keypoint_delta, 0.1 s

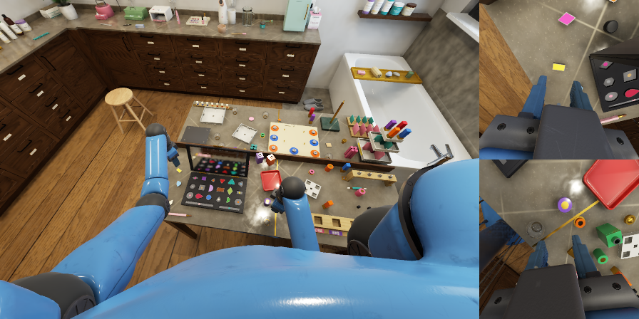R 162 732 234, -1 100 8, 54 -6 84, 42. L -337 761 470, 0 100 0, 76 0 -64, 40. Base. Camera 864, 0 85 53, 100 0 0

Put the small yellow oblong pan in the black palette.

R500500500 L500507499500501501500501500 B500500500
